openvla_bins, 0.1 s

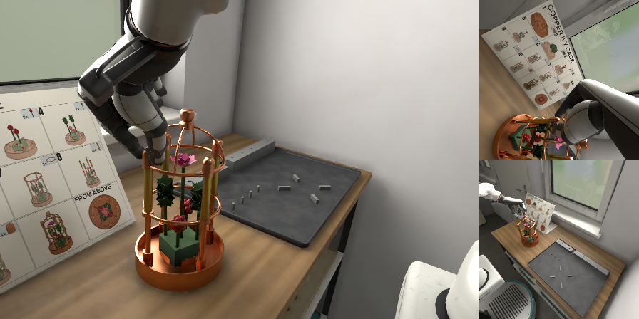R -136 -12 499, 14 68 72, -86 -28 43, 2, tips 21 51 176, 22 86 178, 9 64 89, -14 60 80, -31 60 72. Base. Camera 412, 11 -93 -36

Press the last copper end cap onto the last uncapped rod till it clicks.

128 128 128 128 128 128 7 128 127 128 128 128 128 128 128 128 128 128 128 128 128 128 128 128 128
